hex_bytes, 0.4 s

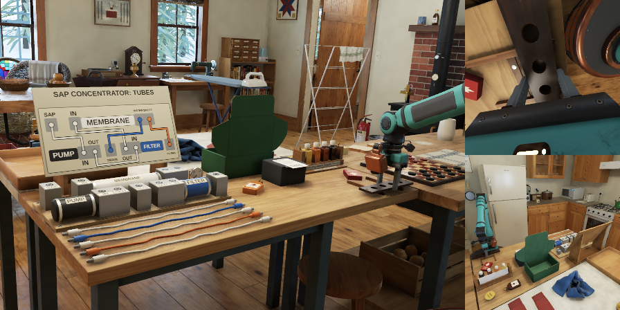R 582 472 1621, 0 100 0, 60 0 -80, 55. Base. Camera 495, 1 24 97, 100 -5 0

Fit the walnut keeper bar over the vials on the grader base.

8037BB481800800800969800800800
